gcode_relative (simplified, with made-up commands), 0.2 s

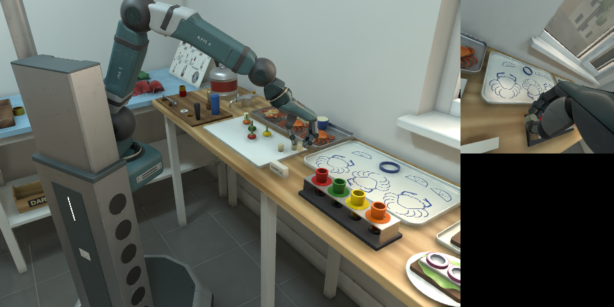R 282 -514 133, 0 1 -100, 37 -93 -1, 12, tips 15 30 124, 24 57 125, 7 58 125. Base. Camera -632 -863 605, 74 48 -46, 53 -85 -4

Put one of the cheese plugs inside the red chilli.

G91 G1 X-22.8 Y-36.3 Z-1.1 A0.1 B-0.1 C-3.4 S0.0
